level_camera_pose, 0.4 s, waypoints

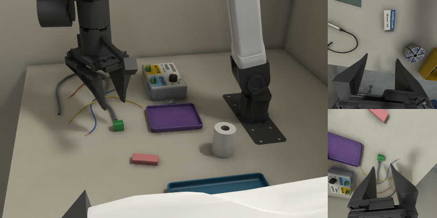R -88 389 634, 2 100 1, -76 2 -65, 42. L 11 344 40, 3 100 0, 24 -1 -97, 75. Camera 1310, 2 54 84, 100 -3 0
R478597408502600501424502435042 L503586260503600500524499403075

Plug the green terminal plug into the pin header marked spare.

R480604409501600501405502470042
